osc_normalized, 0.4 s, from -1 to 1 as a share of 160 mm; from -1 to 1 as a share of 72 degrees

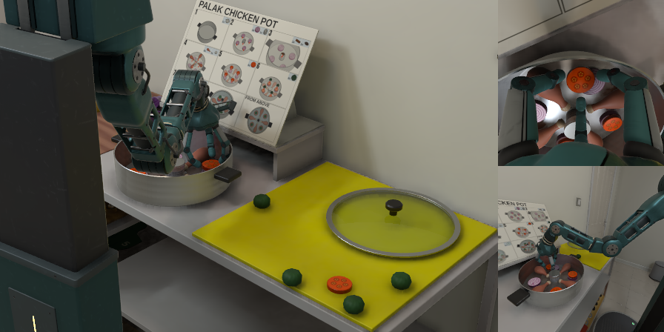R 588 137 45, 4 -19 -98, -88 -47 5, 57, tips 0 -37 152, 32 18 153, -32 18 153. Base. Camera -947 -932 978, 76 47 -46, 53 -85 1

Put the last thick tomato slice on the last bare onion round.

[-0.032, -0.014, -0.061, -0.005, -0.006, 0.000, 0.22, 0.000, 0.000, 0.000, 0.000, 0.000, 0.000, 0.000, 0.000, 0.000, 0.000, 0.000, 0.000]
